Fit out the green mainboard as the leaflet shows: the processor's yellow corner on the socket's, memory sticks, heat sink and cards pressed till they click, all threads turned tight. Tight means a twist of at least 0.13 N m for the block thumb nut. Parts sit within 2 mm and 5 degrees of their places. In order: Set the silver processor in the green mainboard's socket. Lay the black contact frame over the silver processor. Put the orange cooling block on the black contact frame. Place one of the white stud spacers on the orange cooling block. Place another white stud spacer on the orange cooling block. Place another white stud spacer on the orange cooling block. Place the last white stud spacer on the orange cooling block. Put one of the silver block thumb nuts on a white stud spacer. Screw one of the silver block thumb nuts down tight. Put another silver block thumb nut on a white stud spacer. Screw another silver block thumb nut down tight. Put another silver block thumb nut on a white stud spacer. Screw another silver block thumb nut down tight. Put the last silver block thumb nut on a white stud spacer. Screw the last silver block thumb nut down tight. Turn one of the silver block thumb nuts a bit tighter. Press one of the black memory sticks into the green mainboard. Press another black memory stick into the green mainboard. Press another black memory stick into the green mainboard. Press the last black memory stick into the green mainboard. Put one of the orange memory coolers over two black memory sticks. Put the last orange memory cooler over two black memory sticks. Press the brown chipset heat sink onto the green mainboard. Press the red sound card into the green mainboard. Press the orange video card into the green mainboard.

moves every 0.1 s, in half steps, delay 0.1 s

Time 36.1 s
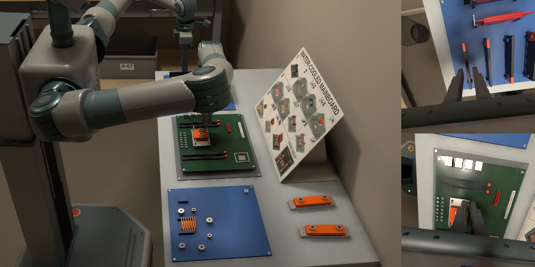C538 R510739566500600500600500509011e506653483 L490741661500600500509500400023e429679721

hold
R498498496
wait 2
R497500499
R497506499
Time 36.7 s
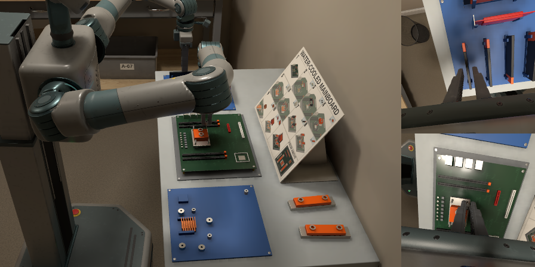C538 R510740566500600500600500509011e506653483 L490741661500600500509500400023e429679721

R497510499
R498512496
R498512496
R498512496
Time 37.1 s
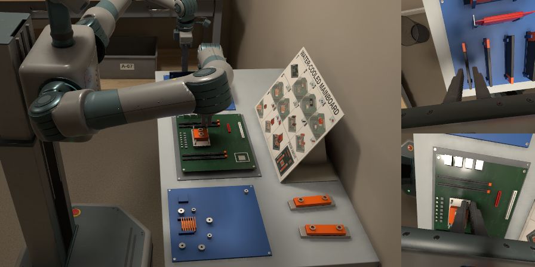C538 R510741566500600500600500509011e506654483 L490742661500600500509500400023e429679721

R499512498
R499514498
R499512498
R498510496
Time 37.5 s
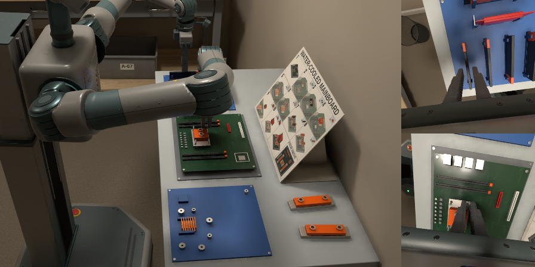C538 R510744566500600500600500509011e506656483 L490742661500600500509500400023e429679721

R498510496
R498512496
R498510496
hold
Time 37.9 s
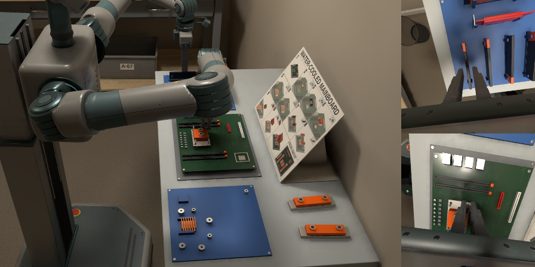C538 R510746566500600500600500509011e507657483 L489741661500600500509500400023e429679721

hold
R498502496500500500508
hold
hold
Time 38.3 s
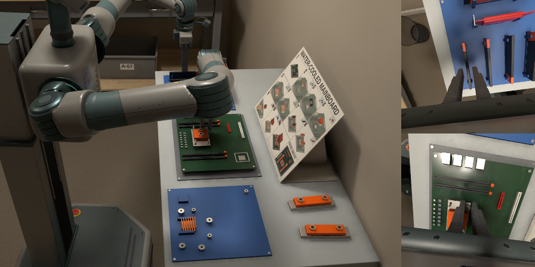C538 R510746566500600500600500509019e507657483 L490741661500600500509500400023e429679721

R497498499
R497492499
R497470499
R499444498
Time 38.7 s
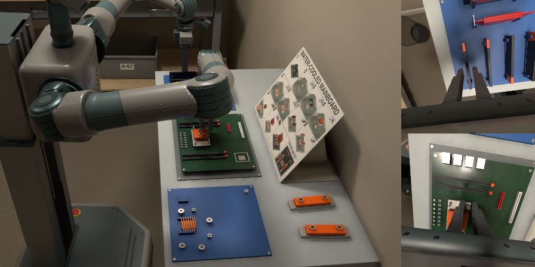C538 R510746566500600500600500509019e507658483 L490741661500600500509500400023e429679721

R498416492e483450493
R498402479500500500506
R498418438
R499448397
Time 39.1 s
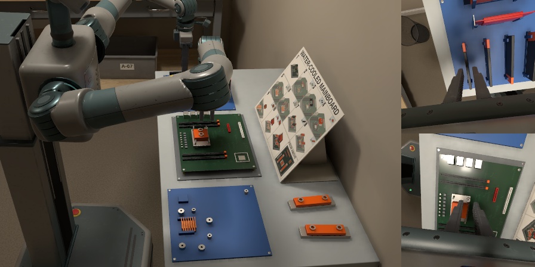C538 R510732564500600500600500509025e504650481 L490742661500600500509500400023e429679721

R499484361
R500506345e459514362
R499518339e451522359
R499522339e442530359
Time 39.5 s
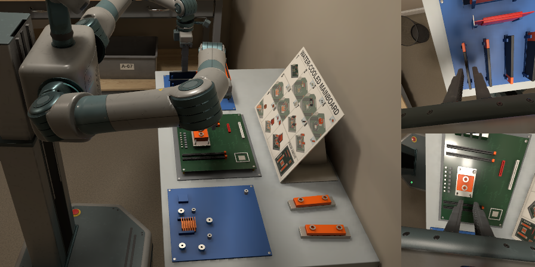C538 R511729540500600501600500509025e498649460 L490741661500600500509500400023e429679721

R500522341e433532363
R499524339
R499524339
R499524339
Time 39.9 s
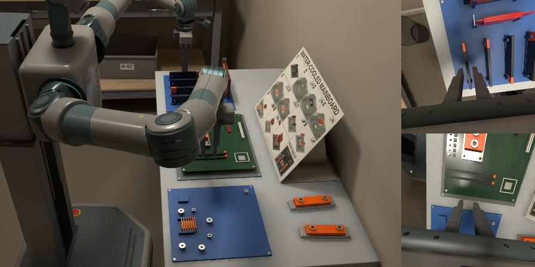C538 R511733513500600501600500510025e486654435 L490742661500600500509500400023e429679721

R499524339e405542391
R500524341e400542400
R500522341e399542412
R500522341e400546423
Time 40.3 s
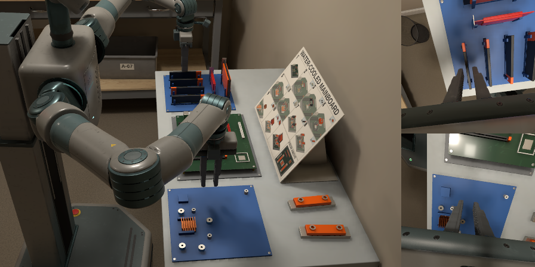C538 R511738484500600501600500509025e469662414 L490741661500600500509500400023e429679721

R500524345e403544433
R499528357e415542447
R499536397e443532466
R499542440497500499500
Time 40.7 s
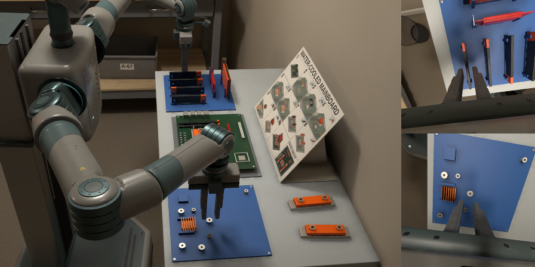C538 R511743458500600501600500509025e451670401 L489741661500600500509500400023e429679721

R499534476
hold
hold
hold
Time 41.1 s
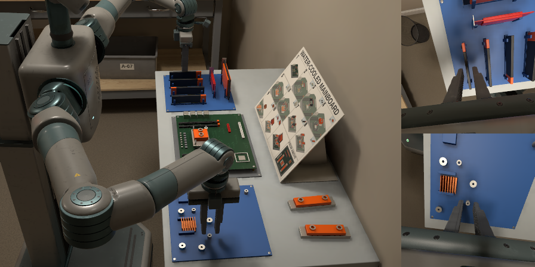C538 R511748453500600500600500510025e446673398 L490741661500600500509500400023e429679721

hold
hold
R498498501
R499498503
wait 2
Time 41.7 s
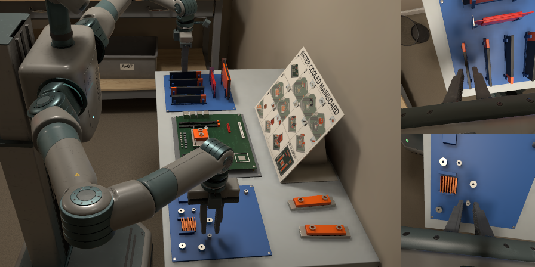C538 R511748453500600500600500509025e447673398 L490741661500600500509500400023e429679721

hold
R496510502
R496522502
R496532502
R498532501
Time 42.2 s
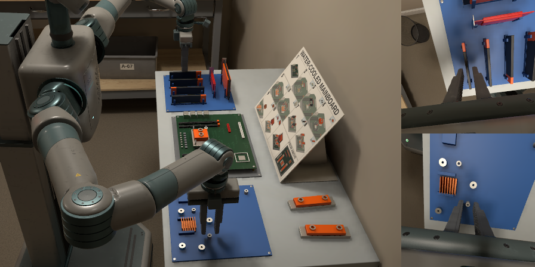C538 R511750454500600500600500509025e447674399 L490741661500600500509500400023e429679721

R498522501
R497510499
hold
R499498498500500500484
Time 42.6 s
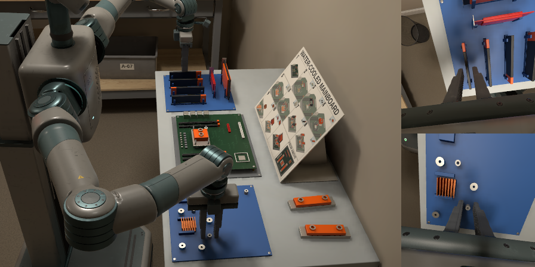C538 R511754454500600500600500509025e447675399 L490741661500600500509500400023e429679721

hold
hold
R498498501500500500497
R498498501500500500497
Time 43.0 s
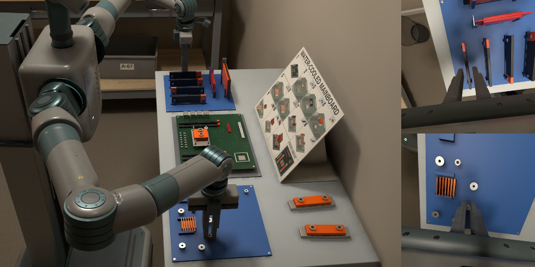C538 R511754454500600500600500509011e447675399 L490741661500600500509500400023e429679721

R497498499500500500497
hold
hold
hold
R498500501
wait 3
R498474505
R497450520
R492438560e532468520
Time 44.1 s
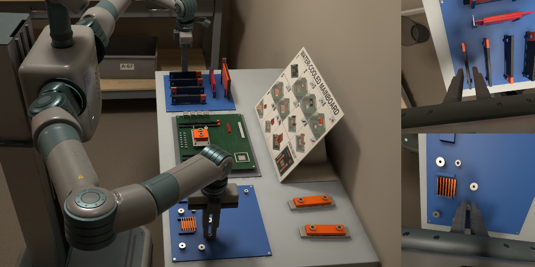C538 R511752454499600500600501509011e448675399 L490741661500600500509500400023e429679721

R487446603e557458534
R484462636e585458553
R482474650e600458568
R480482656e605460579
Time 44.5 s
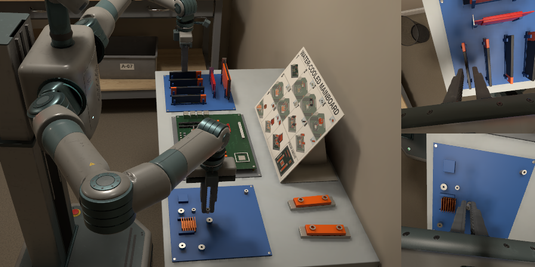C538 R509744472500600500600500509011e456669404 L489741661500600500509500400023e429679721

R480482656e606460590
R478482657e605462601
R480482656e603460614
R480484656
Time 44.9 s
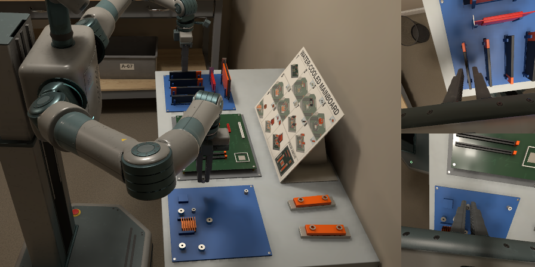C538 R506741499500600499600501509011e475661419 L490741661500600500509500400023e429679721

R480484656
R480484656
R480482656e574472646
R480482656e564474649
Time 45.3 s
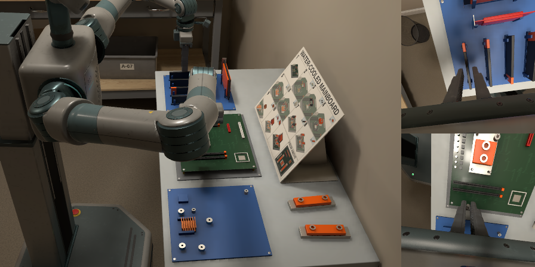C538 R503738527499600499600501509011e491655442 L490741661500600500509500400023e429679721

R480482656e553474653
R479486649e542482649
R482492637
R487510598
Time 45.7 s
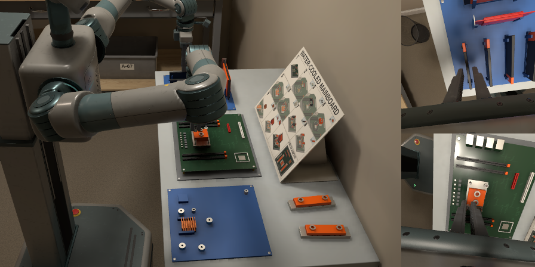C538 R500736555499600499600501509011e502650469 L490742661500600500509500400023e429679721

R491528558
R496528522
hold
hold
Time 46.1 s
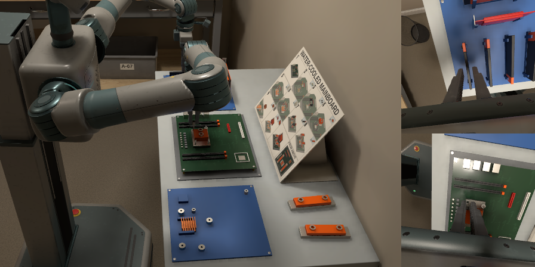C538 R499739565499600500600501509011e505652483 L490742661500600500509500400023e429679721

hold
hold
hold
hold
R497498495
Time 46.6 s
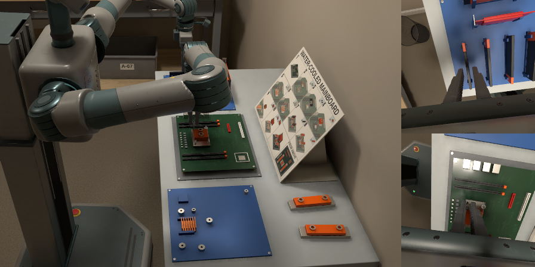C538 R499740565499600500600501509011e505652483 L490741661500600500509500400023e429679721

hold
hold
hold
R499500498
R499504498
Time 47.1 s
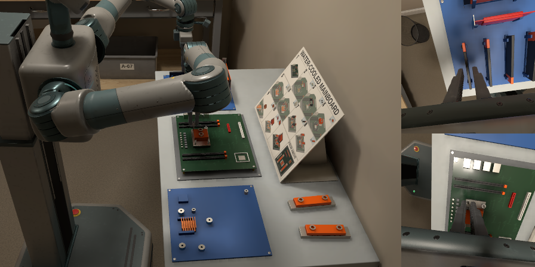C538 R499740565499600500600501509011e505652482 L490741661500600500509500400023e429679721

R499508498501500497500
R499510498
R497510499
R497512499500500500500
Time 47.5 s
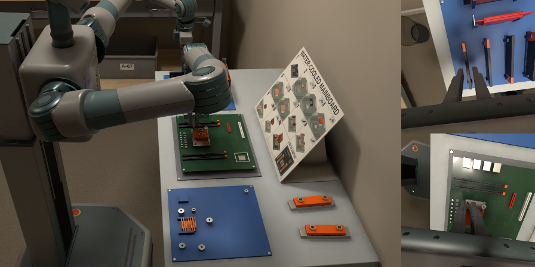C538 R499741565500600500600500509011e505653482 L490741661500600500509500400023e429679721

R497512499
R499512498
R499512498
R499512498
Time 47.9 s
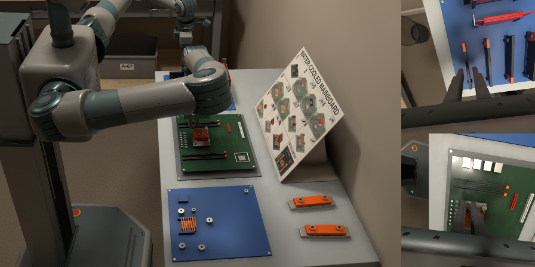C538 R499743565500600500600500509011e506654483 L490742661500600500509500400023e429679721

R496512497
R496512497
R497510499
R499506498
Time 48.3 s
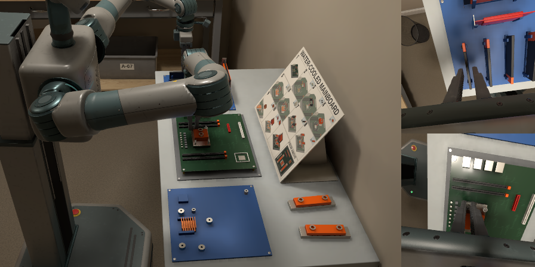C538 R499746565500600500600500509011e506656483 L490741661500600500509500400023e429679721

R499502498
hold
hold
R498500496500500500508
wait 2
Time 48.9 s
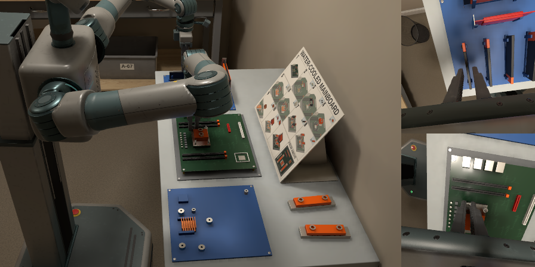C538 R499746565500600500600500509019e507656483 L490741661500600500509500400023e429679721

hold
R497484499
R497460499
R501432497
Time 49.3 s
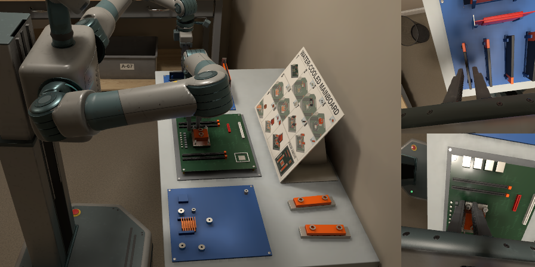C538 R499745565500600500600500509019e507656483 L490741661500600500509500400023e429679721

R503410492e480446483
R516412470500500500506
R536432435
R557468400
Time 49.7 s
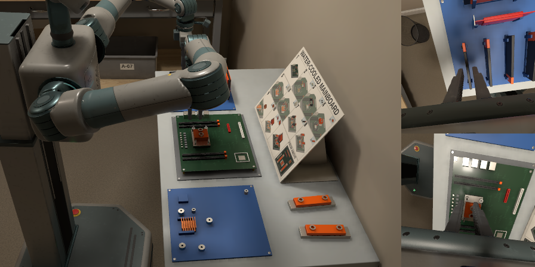C538 R501731562500600500600500509025e503648480 L489741661500600500509500400023e429679721

R570500377
R574522368
R576530367e472538391
R576532367
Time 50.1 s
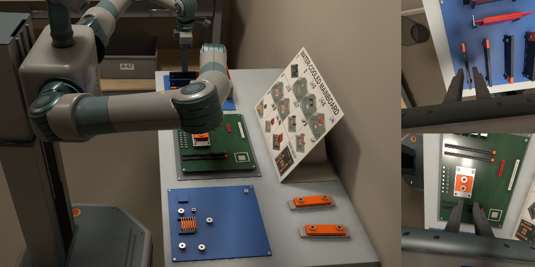C538 R513731542500600501600500509025e499651461 L490741661500600500509500400023e429679721

R576532367
R576532367
R577532365
R575534370e466534432
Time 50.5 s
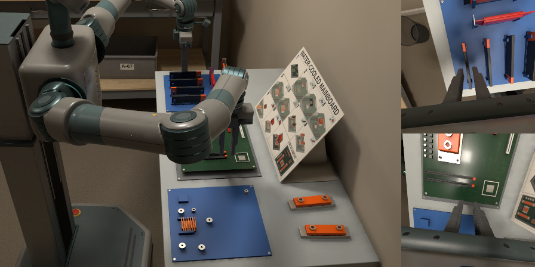C538 R527737519500600500600500509025e493658443 L490741661500600500509500400023e429679721

R571534374
R559538399
R538544434
R517540467
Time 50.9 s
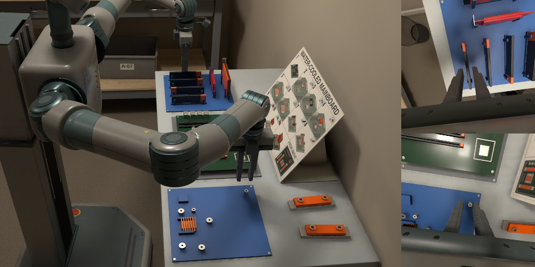C538 R539744498499600500600500509025e487664432 L490741661500600500509500400023e429679721

R505524488
hold
hold
hold
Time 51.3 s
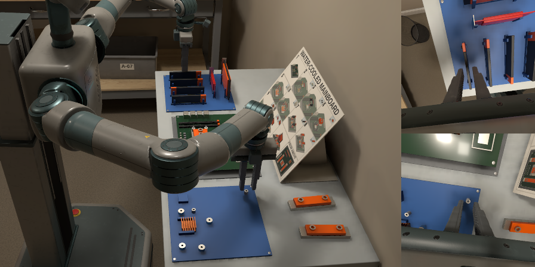C538 R541748496500600500600500509025e487668430 L490741661500600500509500400023e429679721

hold
hold
R498498501
hold
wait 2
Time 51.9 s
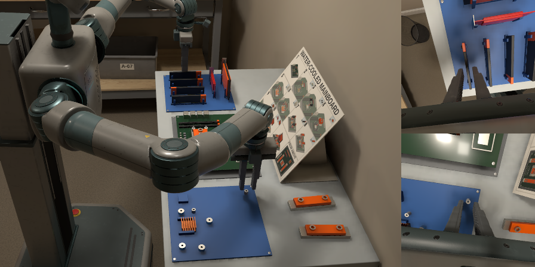C538 R541748496500600500600500509025e487668431 L490741661500600500509500400023e429679721

R497512499
R497524499
R497532499
R497532499
R497522499
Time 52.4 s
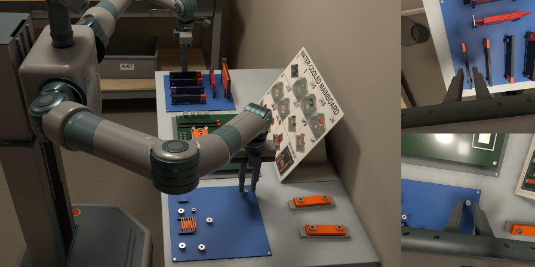C538 R541751496500600500600500509025e488669431 L490741661500600500509500400023e429679721

hold
hold
R497498499500500500484
hold
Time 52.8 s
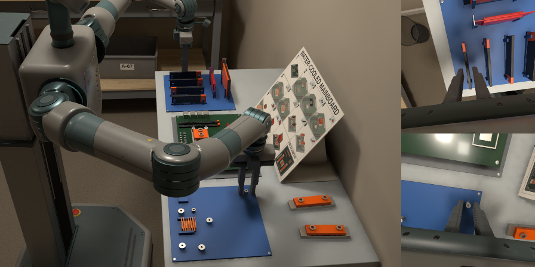C538 R540754496500600500600500509025e488671431 L490741661500600500509500400023e429679721

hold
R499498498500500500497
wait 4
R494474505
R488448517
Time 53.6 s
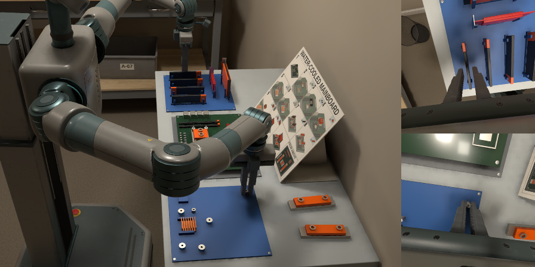C538 R540754496500600500600500509011e488671431 L490741661500600500509500400023e429679721

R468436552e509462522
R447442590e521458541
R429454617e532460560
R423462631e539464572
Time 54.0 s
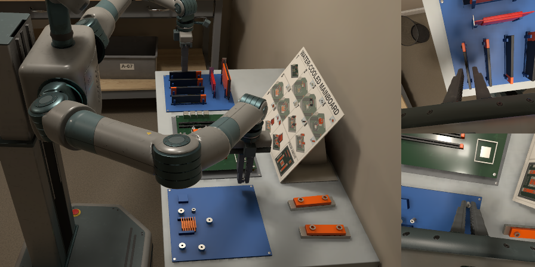C538 R536745504500600500600500509011e489665434 L489741661500600500509500400023e429679721

R420466635e541462585
R419468633
R421468627
R427474618
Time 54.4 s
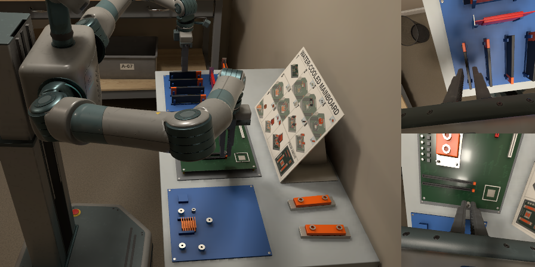C538 R523739527500600499600500509011e496658448 L490742661500600500509500400023e429679721

R444496589
R464518554
R482522522
R494514505
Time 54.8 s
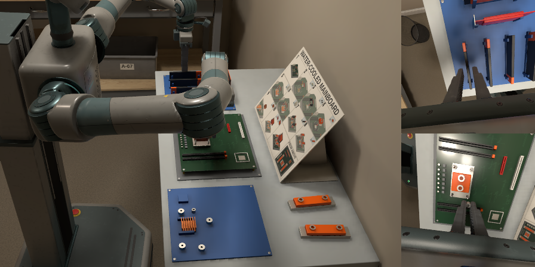C538 R513738545500600499600500509011e501655462 L489742662500600500509500400023e429679721

R497504499502500499500
hold
hold
hold
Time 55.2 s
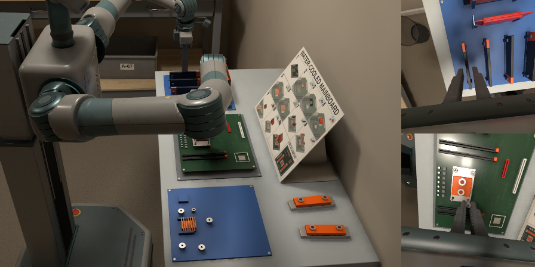C538 R512740545500600500600500509011e502656463 L490741661500600500509500400023e429679721

R499502498
R498508501
R498512501
R498512501
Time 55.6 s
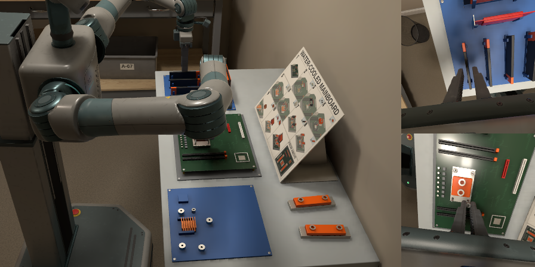C538 R512741546500600500600500509011e502657463 L490741661500600500509500400023e429679721

R499512498
R498512496
R498514496
R499514498e503506501
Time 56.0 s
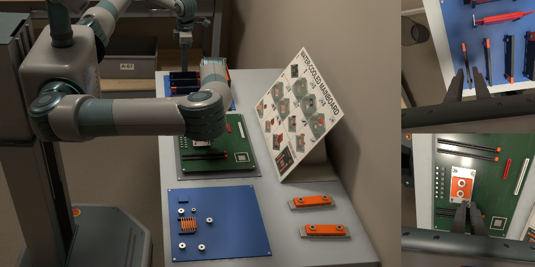C538 R512743546500600500600500509011e502658463 L489741661500600500509500400023e429679721

R497512499e503506501
R497512499e503506501
R497510499e503508501
R499510498e503508501
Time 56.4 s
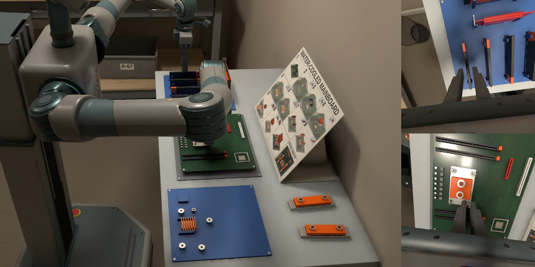C538 R512745546500600500600500509011e503659463 L490742661500600500509500400023e429679721

Re503506501
hold
R497500499
hold
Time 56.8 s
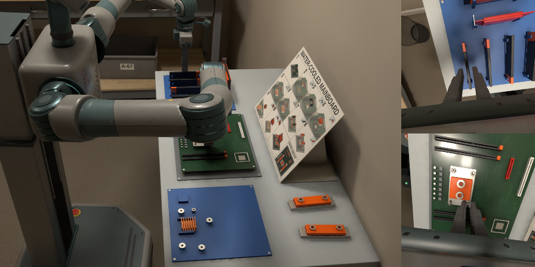C538 R512746546500600500600500509011e503660463 L490741661500600500509500400023e429679721

hold
R497500499501500502509
hold
hold
hold
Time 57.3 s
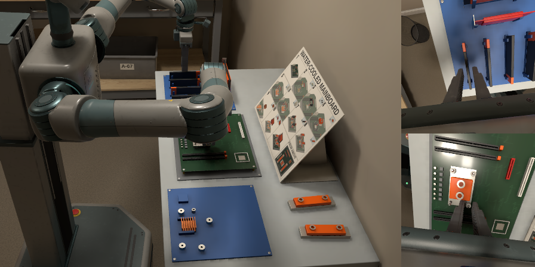C538 R512747546499600500600501509020e503660463 L490742661500600500509500400023e429679721

R498484496
R498458496
R498428492
R495406485
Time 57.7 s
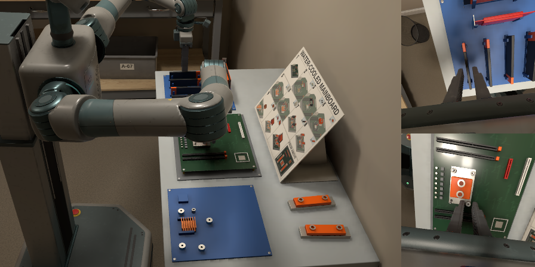C538 R512743546500600500600500509020e503659463 L490742661500600500509500400023e429679721

R491414455e467450456
R484444412
R478484372
R473514350500500500500
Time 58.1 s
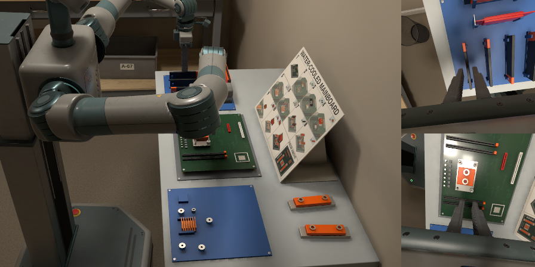C538 R511730537500600500600500509020e497651455 L489742662500600500509500400023e429679721

R472530344
R471534345e415542364
R471534345e403540370
R471534345e392542375
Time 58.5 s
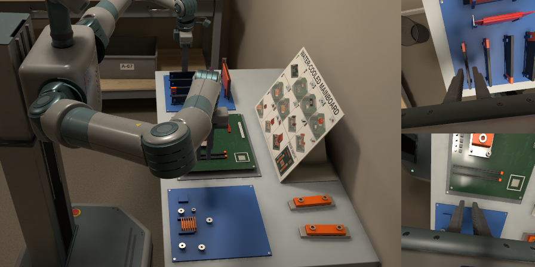C538 R506735509500600501600500509020e484657431 L490741661500600500509500400023e429679721

R472536346e389550386
R474538352e385550397
R477542379
R484548420
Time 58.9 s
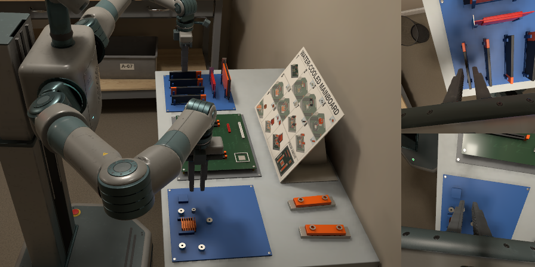C538 R502741483500600501600500509020e464665410 L489741661500600500509500400023e429679721

R492542462
R495526487
hold
R497500499
